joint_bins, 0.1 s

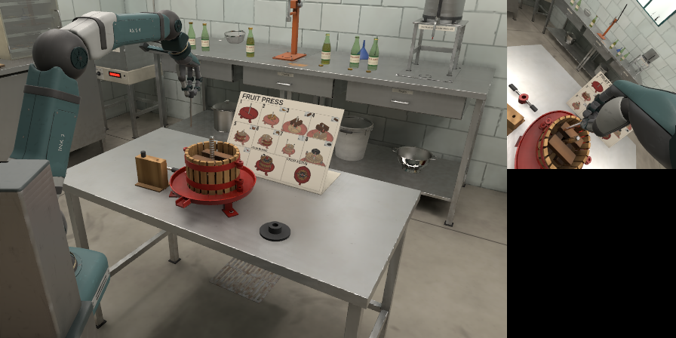R joints 24 18 75 49 1, 628 -231 360, 0 1 -100, 91 -41 0, 6, tips 15 35 124, 21 53 125, 4 60 125. Torso joints 518. Base. Camera -631 -428 716, 90 0 -44, 0 -100 1

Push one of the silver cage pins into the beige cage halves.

136 130 124 129 128 0 128 128 128 128 128 128 128 128 128 128 128 128 128
